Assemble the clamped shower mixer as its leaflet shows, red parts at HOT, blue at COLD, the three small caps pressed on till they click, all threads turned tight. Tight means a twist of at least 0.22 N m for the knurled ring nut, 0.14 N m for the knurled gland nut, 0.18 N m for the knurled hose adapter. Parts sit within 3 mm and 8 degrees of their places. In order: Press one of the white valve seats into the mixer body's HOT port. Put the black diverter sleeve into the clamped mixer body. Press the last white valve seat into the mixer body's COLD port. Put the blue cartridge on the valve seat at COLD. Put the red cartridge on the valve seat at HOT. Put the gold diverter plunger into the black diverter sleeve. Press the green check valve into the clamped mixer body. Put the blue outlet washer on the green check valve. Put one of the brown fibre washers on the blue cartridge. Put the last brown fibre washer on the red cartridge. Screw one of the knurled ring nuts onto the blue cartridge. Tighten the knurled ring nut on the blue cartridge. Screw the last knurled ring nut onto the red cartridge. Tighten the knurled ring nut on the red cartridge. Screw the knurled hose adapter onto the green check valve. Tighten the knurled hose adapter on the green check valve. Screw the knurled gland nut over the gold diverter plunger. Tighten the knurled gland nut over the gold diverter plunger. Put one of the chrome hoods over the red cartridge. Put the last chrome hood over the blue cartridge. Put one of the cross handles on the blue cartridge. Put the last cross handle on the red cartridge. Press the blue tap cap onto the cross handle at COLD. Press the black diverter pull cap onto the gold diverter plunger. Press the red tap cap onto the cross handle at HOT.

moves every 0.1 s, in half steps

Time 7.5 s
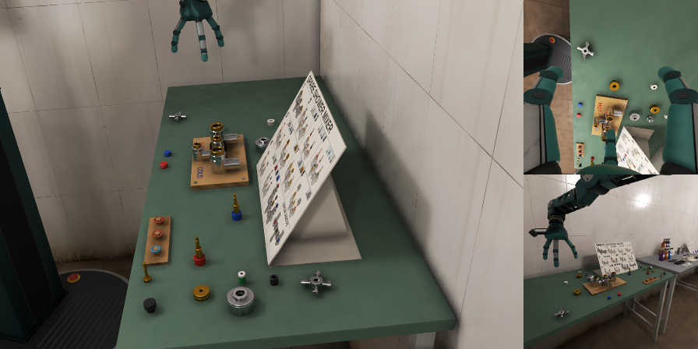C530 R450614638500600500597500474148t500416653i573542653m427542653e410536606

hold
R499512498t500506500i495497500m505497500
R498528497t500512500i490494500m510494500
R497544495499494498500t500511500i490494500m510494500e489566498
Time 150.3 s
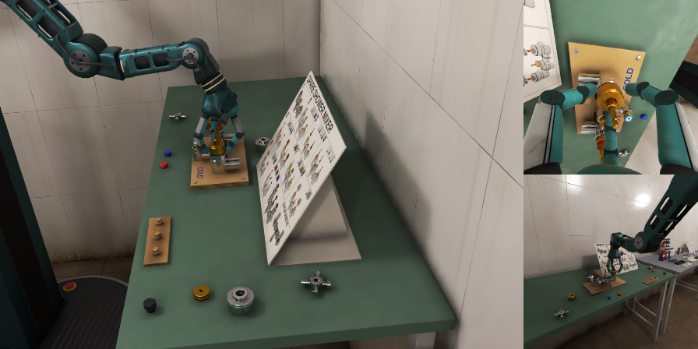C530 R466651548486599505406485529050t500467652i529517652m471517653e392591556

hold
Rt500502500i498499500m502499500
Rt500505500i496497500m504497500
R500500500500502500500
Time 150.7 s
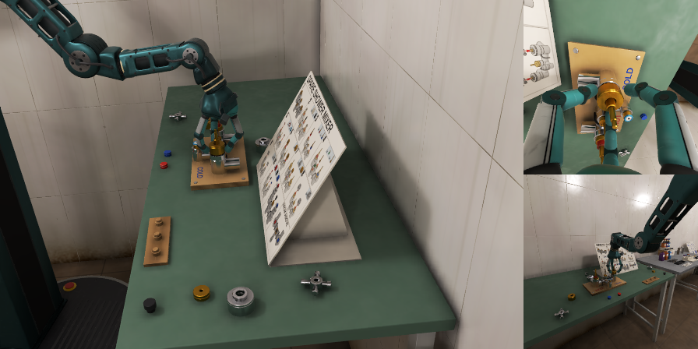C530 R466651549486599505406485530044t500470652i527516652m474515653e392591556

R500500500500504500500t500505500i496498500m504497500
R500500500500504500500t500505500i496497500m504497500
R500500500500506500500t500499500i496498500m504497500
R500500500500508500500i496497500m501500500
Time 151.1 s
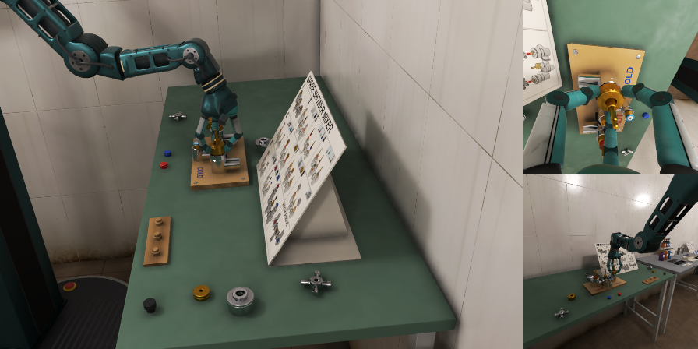C530 R466651549486599506407485534038t500471653i524514653m477513653e392591556

R497500500500512500500t500505498i494497497m506497497
R499500498500522500500t500514495i485492493m515491493
R499502498500558503500t500521492i478487487m524486487
R499500498500596503500t500521491i477487487m525486486
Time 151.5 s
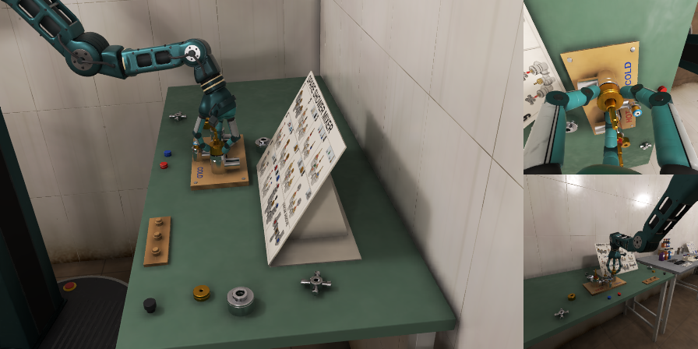C530 R466651549488599510422484561035t500473652i522512652m478513652e393591557

R497500500500614500500
R497500500500616500500
R496500498498616501500
R497500500500616503500
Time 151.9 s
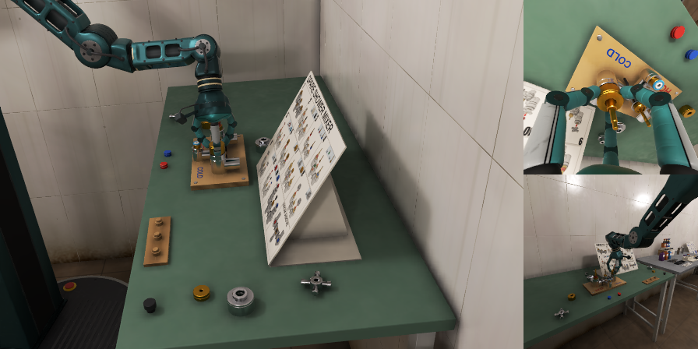C530 R466652549500599515496485599034t500473652i522512652m478513652e398586559

R497500500501616502500
R497498500501616502500
R496498501501616502500
R496500501501616502500
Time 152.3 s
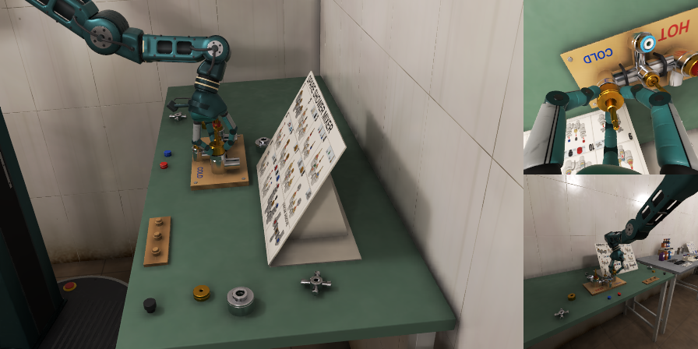C530 R466652549512599510573484567034t500473652i522512652m478513652e406578558

R496500501501616502500
R496498501501616502500
R497498502503616500500
R498500501502616499500
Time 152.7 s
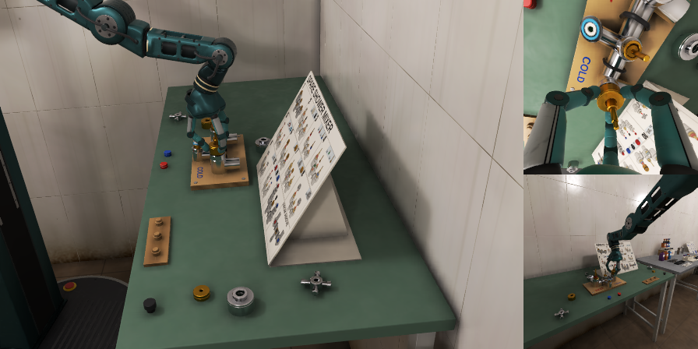C530 R466652549515599497598485488034t500473652i522513652m478513652e411571554

R498498501502616499500
R498498501502618499500
R498500501502618499500
R498500501502616499500
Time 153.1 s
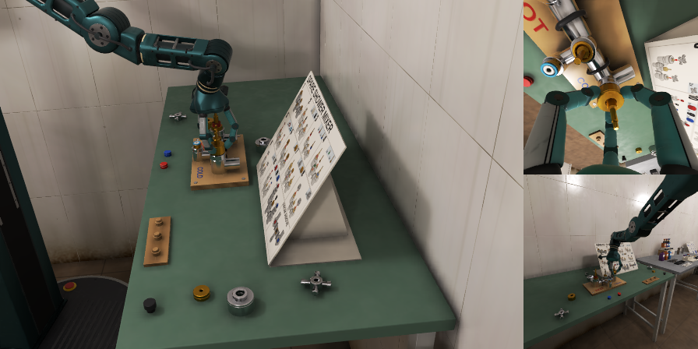C530 R466652549507599486554484418034t500473652i522513652m478512652e408575551

R498500501500616497500m524487487
R500500500500618497500
R500500500500618497500
R500500500500618497500m523488487
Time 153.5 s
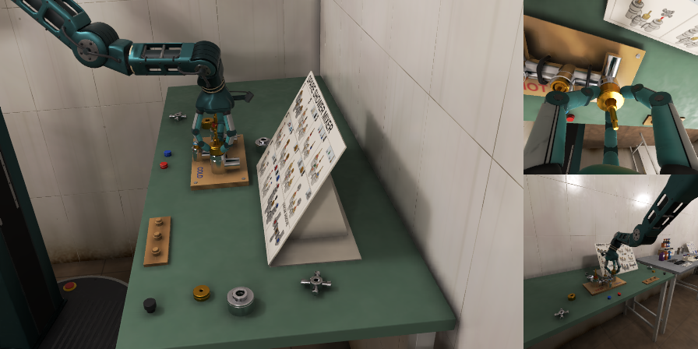C530 R466652549494599485472484405034t500473652i522513652m479512652e400584551

R500500500500618497500m523488487
R500500500499616498500m523488487
R500500500499616498500m523488487
R500500500498610497500i477488488m524488487
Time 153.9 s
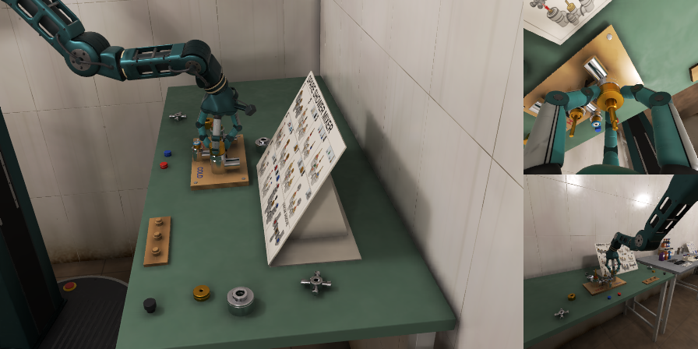C530 R466652549484599495410484459034t500473652i522513652m479512652e394589553

R500498500498570497500m524488487
Rm524488487
Rt500521491m524488487
Rm524488487
Rt500516494i482490492m518491491
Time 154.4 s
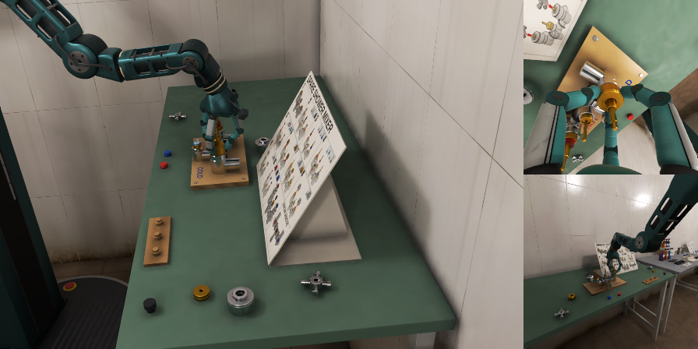C530 R466652549485599497404485478034t500473652i522513652m479512652e392591554

Rt500505499i494497498m507497498
R500498500500496500500t500499500i501500500m499500500
R500500500500492500500t500499500
R500500500500484500500t500499499i501501499m499501499
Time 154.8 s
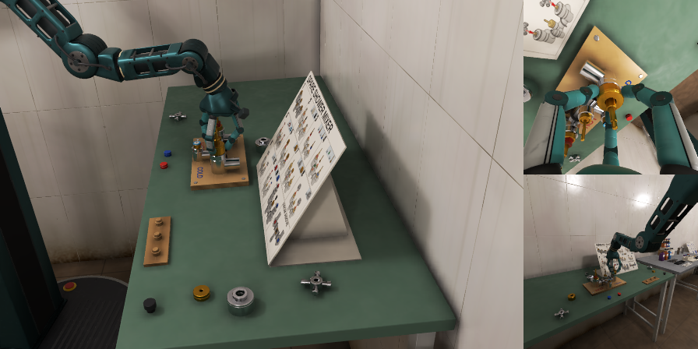C530 R466652549485599497405485474039t500471652i524514652m477513652e392591554

R498500501500446500500t500498500i501501500m498501500
R498500501500406500500t500496500i504503500m495503500
R498500501500386500500t500495500i505503500
R500498500500382500500i504502500m496502500
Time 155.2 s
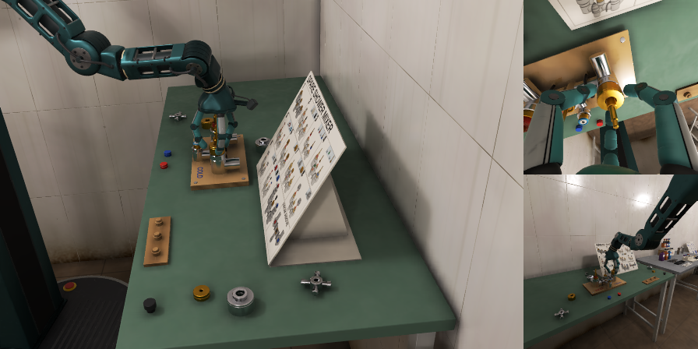C530 R465652549490599487443484420048t500466652i528516652m473516652e395589552

R500500500500382500500t500499500
R500500500502384499500t500501500
R500498500502382499500
R500498500500382500500
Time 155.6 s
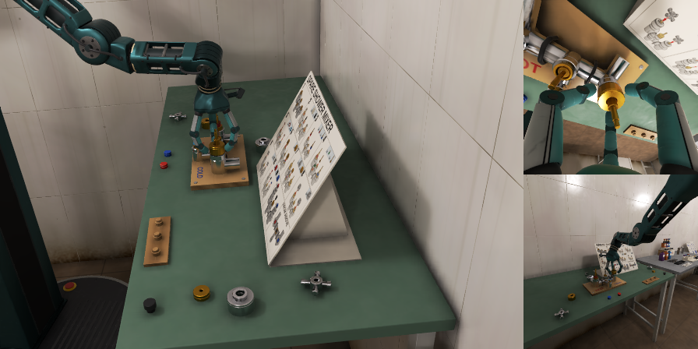C530 R465652549504599485526484405050t500466652i529517652m472516652e402582551

R500500500500384500500
R499500498500384500500
R499498498498382501500
R497498500498382501500
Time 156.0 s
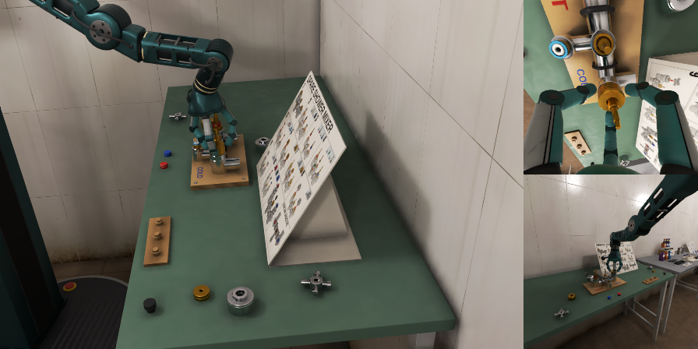C530 R465652548515599493590484459050t500467652i529517652m472516652e409574552

R500498500500382500500
R500500500500384500500
R502500499498384501500
R502500499498382501500
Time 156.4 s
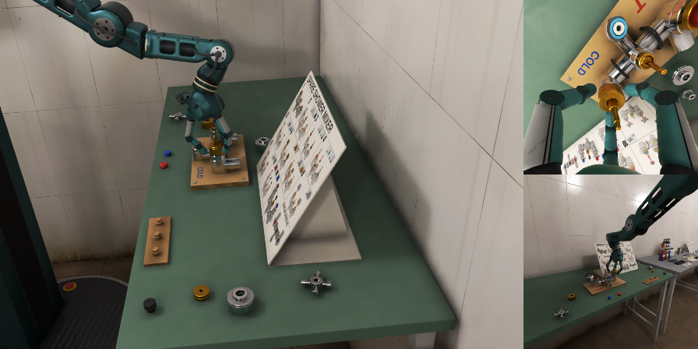C530 R466652548514599507589484542050t500467652i529517652m472516652e410573556

R502500499500382500500
R500502500499382498500
R501500502499382498500
R501500502499384498500
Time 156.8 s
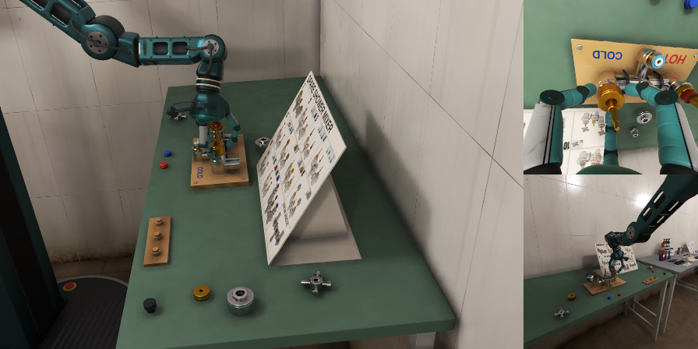C530 R466652549504599516524484596050t500467652i529517652m472516652e403581558

R501500502499384498500
R500500500500382500500
R501500502500382500500
R502502499499382498500
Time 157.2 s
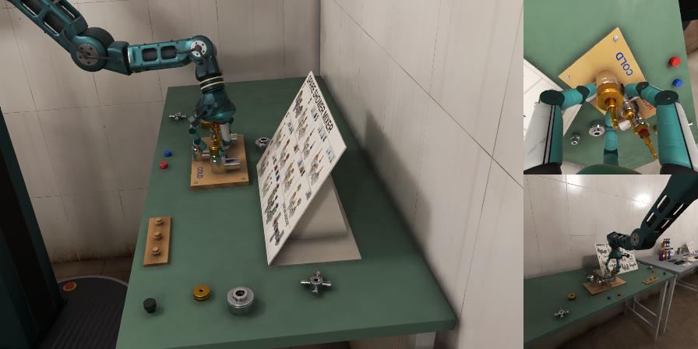C530 R466652549490599513442484580050t500467652i529517652m472516652e396588558

R500502500499384498500
R500500500500392497500
R502498499500432497500
R499500498500476500500
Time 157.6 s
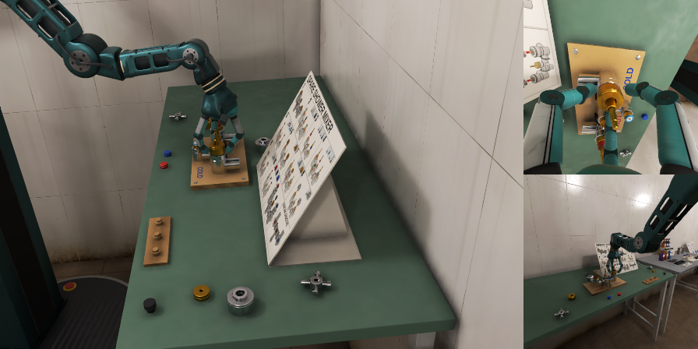C530 R466651549486599505406485530050t500467652i529517652m472516652e392591556

R500500500500496500500
hold
R500500500
Rt500502500i498499500m502499500
Rt500504500i496498500m504498500
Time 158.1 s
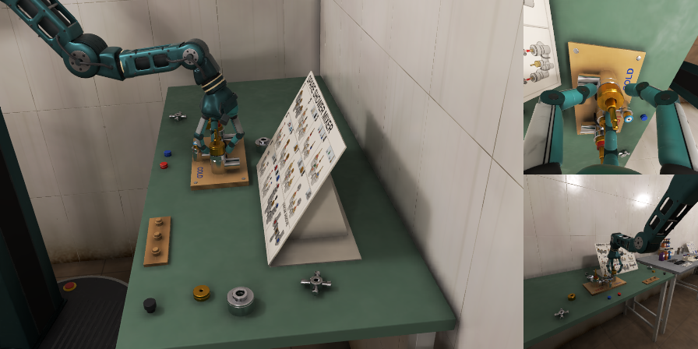C530 R466652549486599505406485529048t500468652i528516652m472516652e392591556

Rt500504500
Rt500504500i496498500m504498500
Rt500504500i496498500m504498500
Rt500504500i496498500m504498500
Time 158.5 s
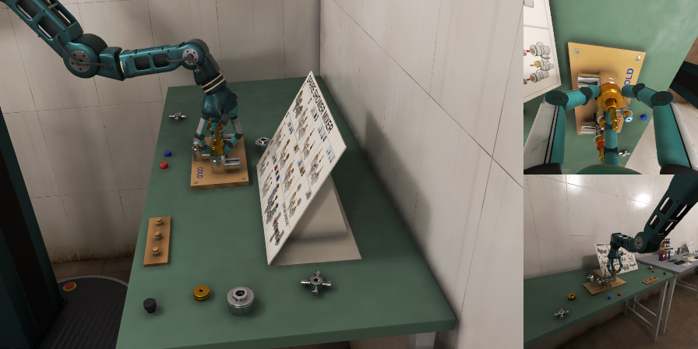C530 R466652549486599505406485530038t500472653i523514652m476514653e392591556

Rt500499500i496498500m499500500
Rt500504498i495497498m506497498
Rt500514494i484491492m517490492
Rt500518493i480488489m522487489
R500500500500508500500
R499500498501546502500
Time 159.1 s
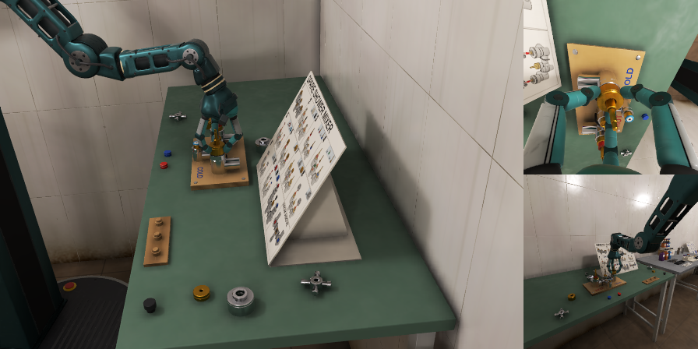C530 R466652548486599506408485536035t500473652i521512652m478513652e392591556

R497500500501586502500t500517493
R497500500500606500500m521487489
R497500500498612501500t500520492i478487488m524486487
R497500500500612503500t500522490i475486485m527484484
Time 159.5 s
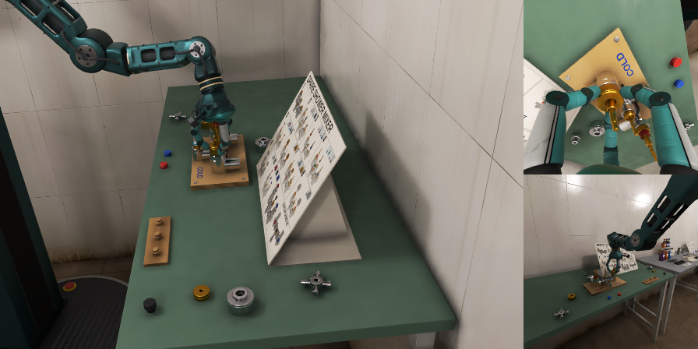C530 R466652549494599514460485590034t500474652i521512651m478513652e395589558

R497500500501610502500t500523489i474485484m528483482
R497500500500610500500
R497500500498610501500
R497498500501610502500t500522490m528483483
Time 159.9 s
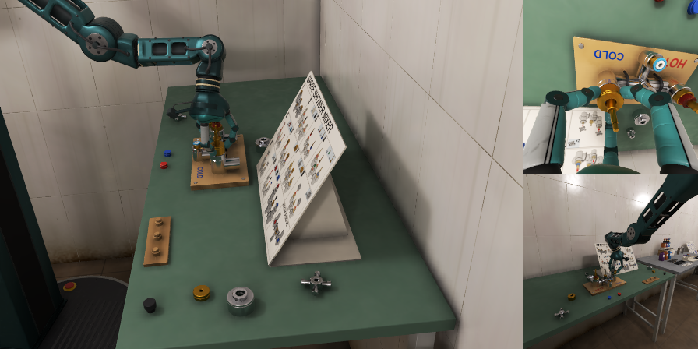C530 R466652549507599513539485591034t500474651i521512651m478513652e402583559

R497498500501610502500
R497498500501610502500
R497498500501612502500
R497498500502612499500
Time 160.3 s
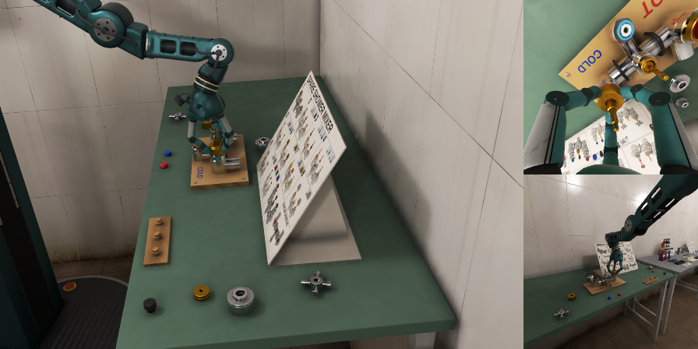C530 R466652549515599504593485533034t500474651i521512651m478513652e410574557

R497498500502612499500
R498498501503612500500
R498498501503612500500
R498498501502614499500
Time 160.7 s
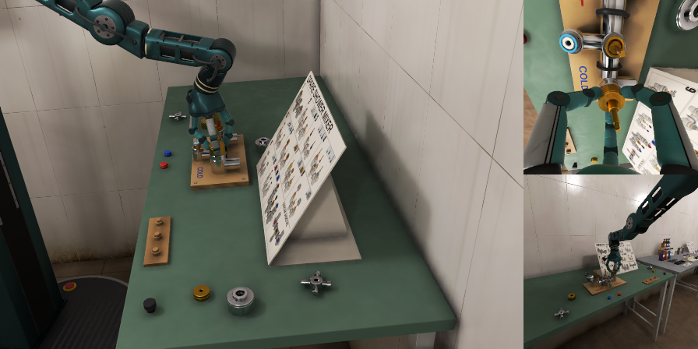C530 R465652549513599493592485465034t500476651i522513651m477513652e411571553

R502498499500610497500
R502498499502590499500t500519491i472484483m529482481
R502500496502568499500t500517492i471484483m530482480
R502500496500546497500i471484483m530483481
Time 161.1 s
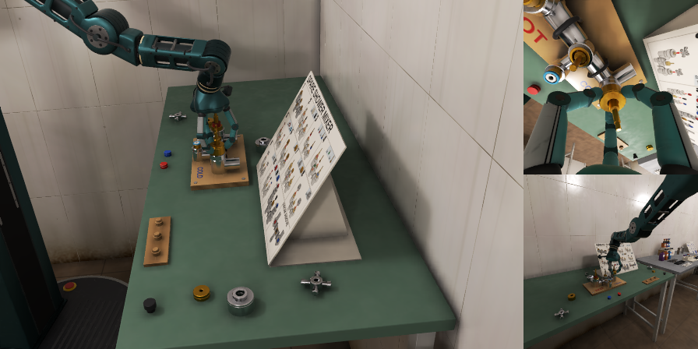C530 R465652549506599486550485415034t500477651i524514652m478513652e407576551

R500500497500532497500i471485483m531482480
R502500496500522497500i470484483m529484482
R502500496500514497500i470485483m529484482
R502500496500510497500i470485483m529484482
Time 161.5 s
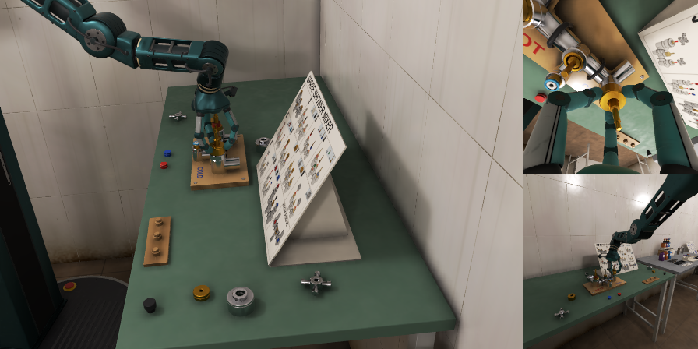C530 R465652549505599486540485410034t500477651i524514652m478513652e406578551

Ri470485483m529484482
Ri470485483m530485482
Ri469485483m530485482
Rt500513495i476489489m523488488
R500500497499502498500t500504498i491496497m508496497
Rt500499500i501500500m499500500
R502500496499500498500t500499500
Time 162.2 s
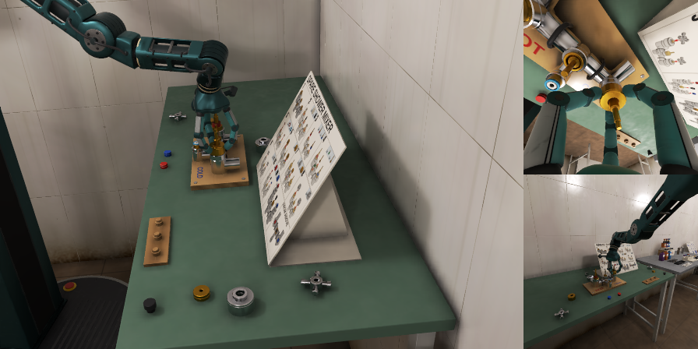C530 R465652549505599486540485409037t500475651i526515653m477513652e406578551

R502500496500498497500t500498500i501500500m498501500
R503500498500496497500t500498500i501500500m498501500
R502500499499486498500t500497500i503502500m496502500
R502500499499448498500t500497500
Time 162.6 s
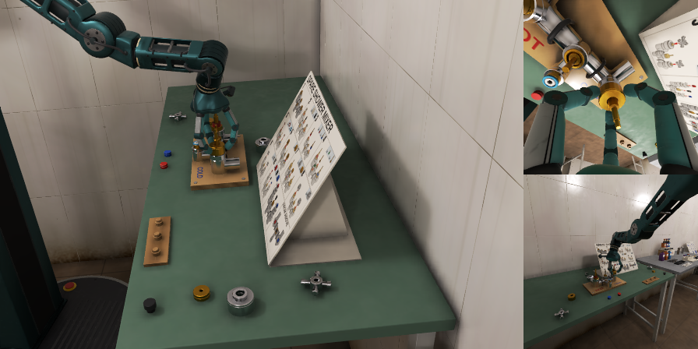C530 R465652549507599486549485414043t500472651i528516653m474515652e406578551

R500500497499410498500i501501500
R499500498500394500500m498501500
R497500500500390500500t500498501
R500498500500388500500t500497501
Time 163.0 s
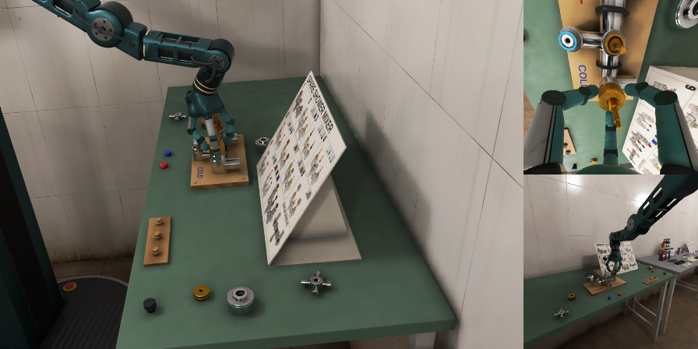C530 R465652548515599496595484474047t500470652i528516653m472516652e410572553

R500498500500390500500
R500500500498390501500i501500500
R500500500498388501500t500499500m499500500
R502500499500388500500
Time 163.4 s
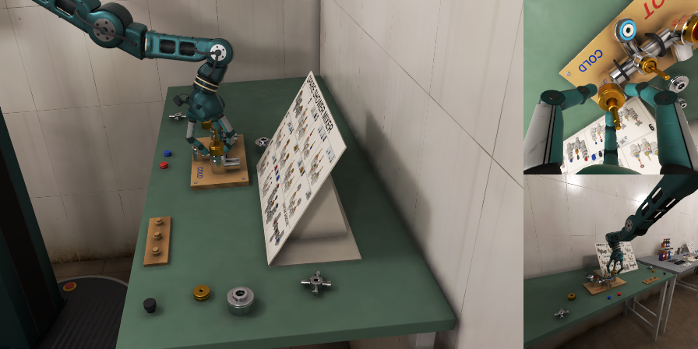C530 R466652548513599508583484553049t500468652i529517653m472516652e410574556

R500500500500390500500
R500500500499390498500
R502500499499390498500
R501500502499390498500
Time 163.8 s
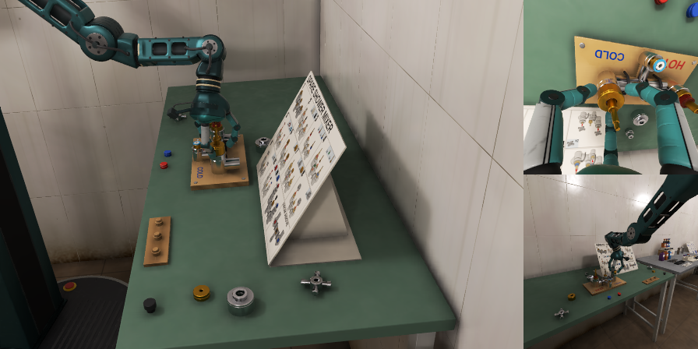C530 R466652548503599516517484597049t500467652i529517653m471517652e403582558

R501500502499388498500
R501502502500388500500
R502500499500398500500
R502500499499436498500
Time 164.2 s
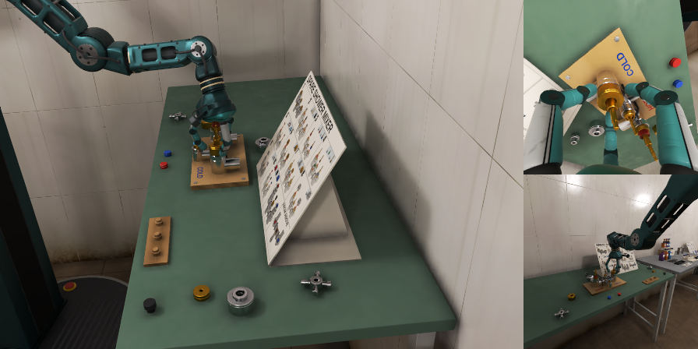C530 R466652548491599513445484582049t500467652i529517653m471517652e396588558

hold
R498500501500496500500
R498500501500500500500
hold
R500498500t500497500i502501500m498501500
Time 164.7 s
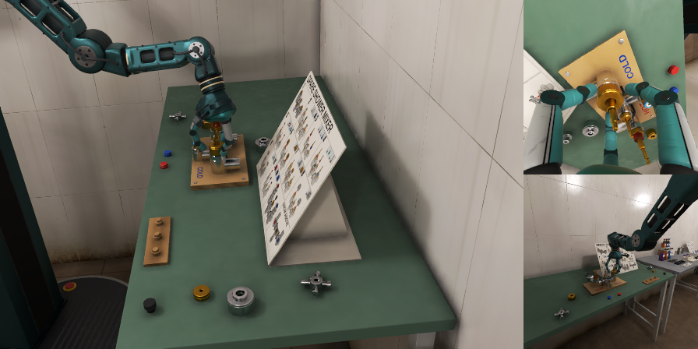C530 R466652549491599512441485579049t500467652i529517653m471517652e395589558

R500482500
R498464501
R497442510500496500500
R495426523500490500500
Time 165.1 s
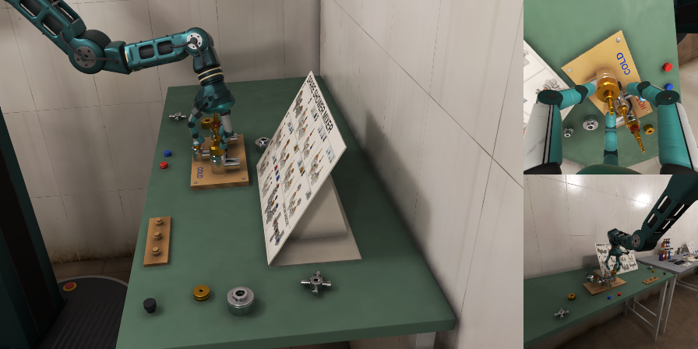C530 R466644549491599512441485579054t500464652i531518653m470518652e394590559

R492432545501480502500
R489454564501472502500
R487476585500462500500
R482490603500454500500
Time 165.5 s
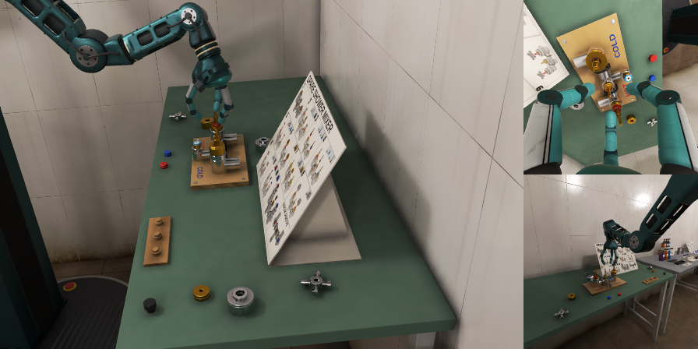C530 R463634562489599510426485565054t500464652i531518653m469518652e393591564

R479496613501448502500
R478500614501448502500
R480512610500450500500
R482526609500452500500
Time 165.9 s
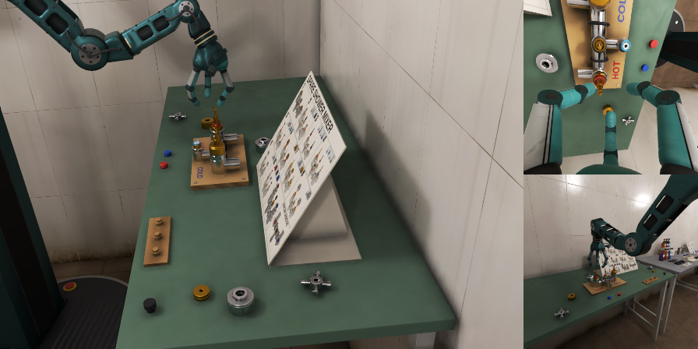C530 R459634586486599505407485533054t500464652i531518653m469518652e389592573

R481546604501454502500
R481562602503454500500
R482570599502456499500
R482570599502458499500
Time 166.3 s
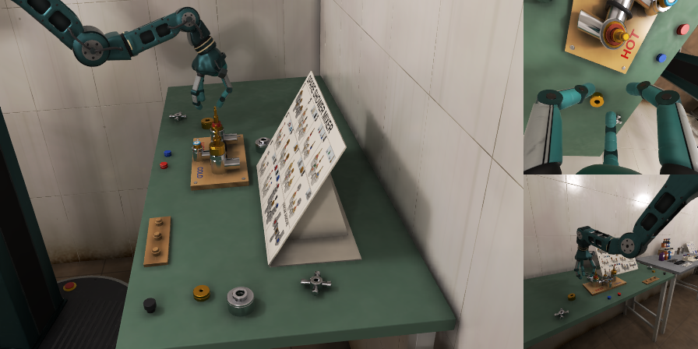C530 R455646609484599499401484499054t500464652i531518653m469518652e387592581

R483562590502462499500
R487554578502466499500
R490542559502474499500
R493528539502484499500
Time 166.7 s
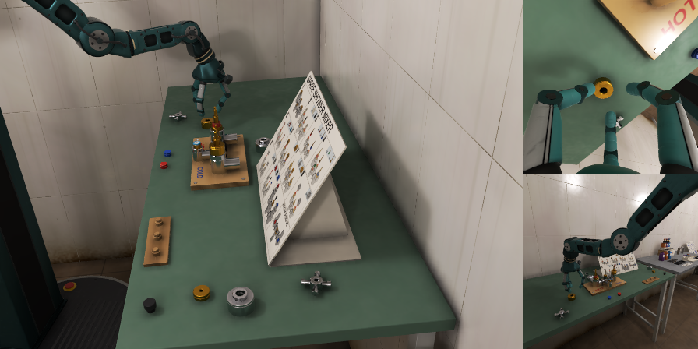C530 R451658626485599495405484474054t500464652i531518653m469518652e388588589

R498512518502492499500
hold
hold
hold
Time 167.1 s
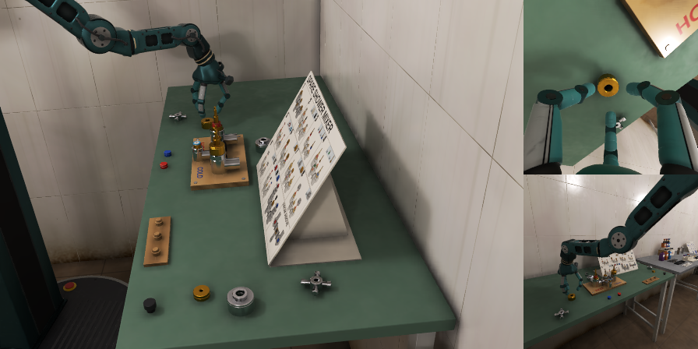C530 R451660628485599495406484470054t500464652i531518653m469518652e388587591

hold
hold
hold
R501502502
hold
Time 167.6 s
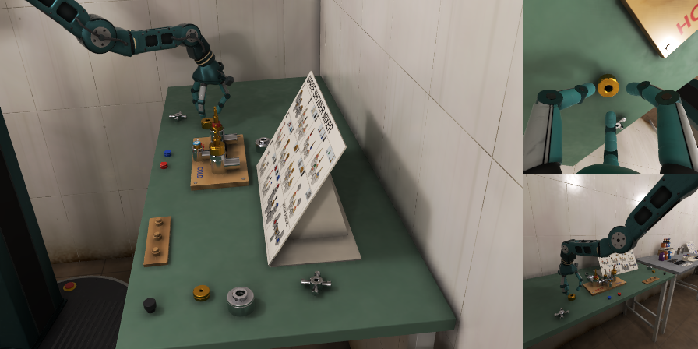C530 R451660628485599495406484470054t500464652i531518653m469518652e389587591

hold
R502498499
hold
R499506498
R497520500
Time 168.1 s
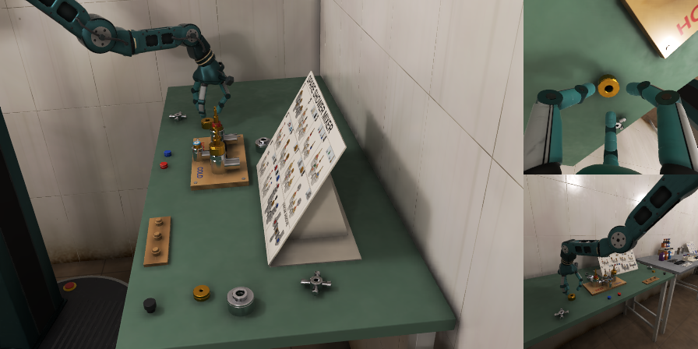C530 R451660628485599495406484470054t500464652i531518653m469518652e389587591

R499532498
R500536500
R500534500
R500526500
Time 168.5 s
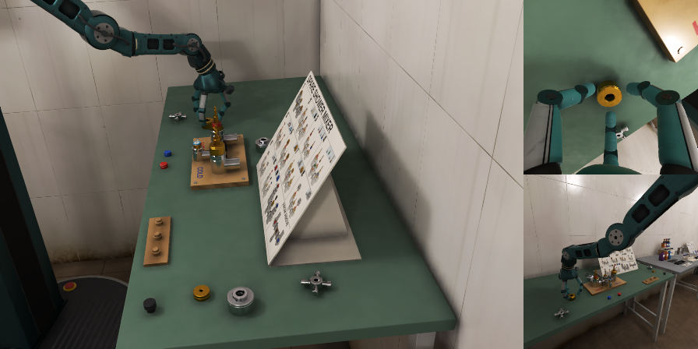C530 R451668628485599495406484470054t500464652i531518653m469518652e391585592

R500514500
hold
hold
hold
hold
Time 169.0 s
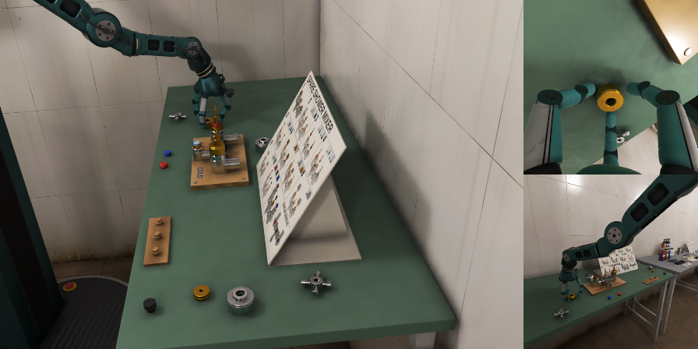C530 R451669628485599495406484470054t500464652i531518653m469518652e392584593

Rt500504500i495497500m504498500
hold
Ri495497500m504498500
Rt500504500i495497499m504498500
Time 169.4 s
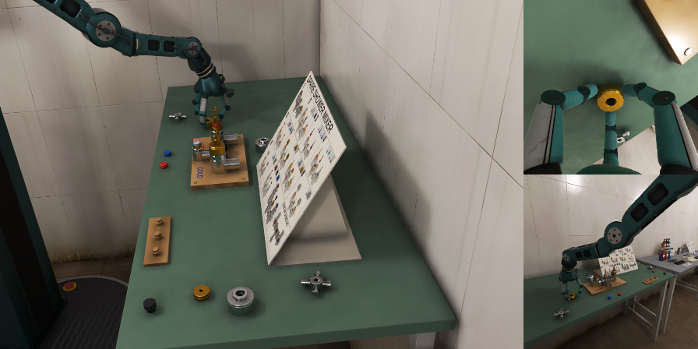C530 R451669628485599495406484470045t500468652i526515653m473516652e392584593

Rt500504501i495497500m504498500
Ri495497500m504498500
Rt500504500i496498500m504498500
Rt500506500i500500499m499500500
Rt500505498i494497497m505497498
Rt500511495i485491493m515491493
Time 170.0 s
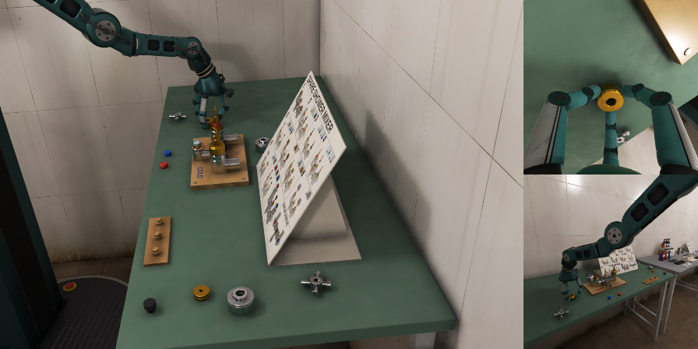C530 R451669628485599495406484470038t500474653i523513652m475514653e392584593

Rt500517492i476486488m524486488
Rt500519491i474486486m526485486
R500492497
R500478497t500518492m525486487
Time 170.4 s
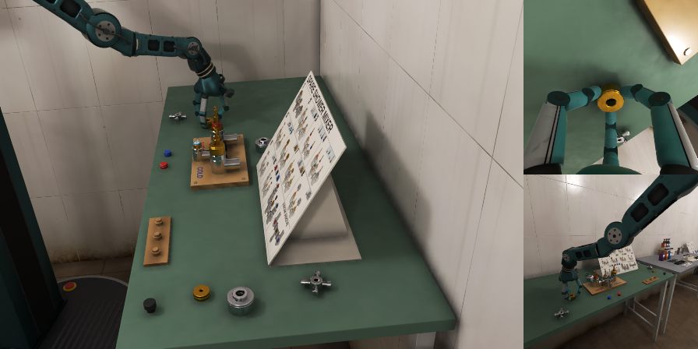C530 R451669628485599495406484470034t500475652i521512652m477513652e391584592

R505460487500502500500
R510444469500506500500
R513436449500510500500
R518432436501512502500
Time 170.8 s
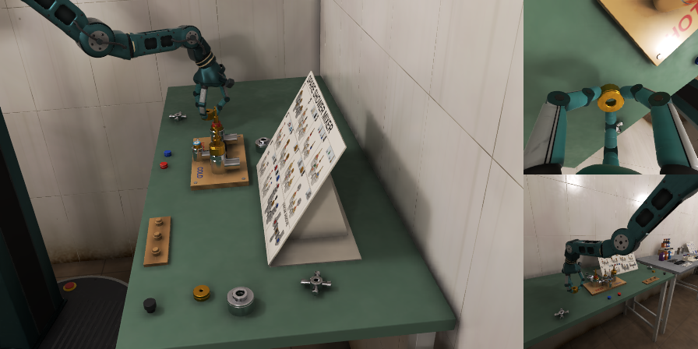C530 R453658622486599496405485474034t500475652i521512652m477513652e388589587

R522432428501514502500
R523432425498516501500
R520434424498516501500
R523434425498516501500i475487486m525487486
